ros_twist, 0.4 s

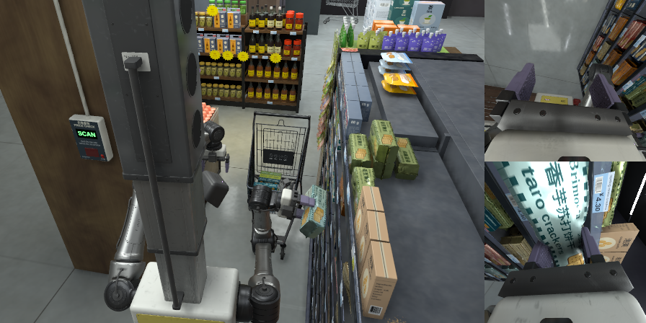R 294 -376 1391, -10 -99 -12, -1 -12 99, 49. L 557 5 1361, 0 0 -100, 0 -100 0, 94. Base. Camera -643 -241 2203, 83 9 -55, 10 -99 -1

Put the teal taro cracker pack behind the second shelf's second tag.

right_twist: {linear: {x: 0.017, y: -0.104, z: -0.041}, angular: {x: 0.29, y: -0.03, z: 0.00}}
right_gripper: {position: 0.047}
left_twist: {linear: {x: 0.000, y: 0.000, z: 0.000}, angular: {x: 0.00, y: 0.00, z: 0.00}}
left_gripper: {position: 0.094}
cmd_vel: {linear: {x: 0.000, y: 0.000}, angular: {z: 0.000}}
